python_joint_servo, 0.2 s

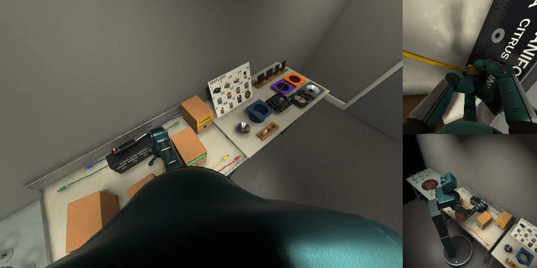R joints -17 20 74 11 -106 -6, 494 184 904, 37 36 -86, 84 26 47, 23, tips 0 29 107, 14 8 153, -12 7 152. Torso joints 827. Base. Camera 90 -17 1706, 51 -10 -86, -20 -98 0
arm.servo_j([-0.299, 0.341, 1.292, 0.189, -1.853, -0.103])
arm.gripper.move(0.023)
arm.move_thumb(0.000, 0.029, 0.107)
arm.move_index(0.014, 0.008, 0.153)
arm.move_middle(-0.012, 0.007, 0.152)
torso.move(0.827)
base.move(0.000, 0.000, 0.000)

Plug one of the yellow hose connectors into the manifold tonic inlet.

arm.servo_j([-0.300, 0.331, 1.310, 0.190, -1.842, -0.101])
arm.gripper.move(0.008)
arm.move_thumb(0.000, 0.029, 0.108)
arm.move_index(-0.002, -0.002, 0.144)
arm.move_middle(0.003, -0.002, 0.144)
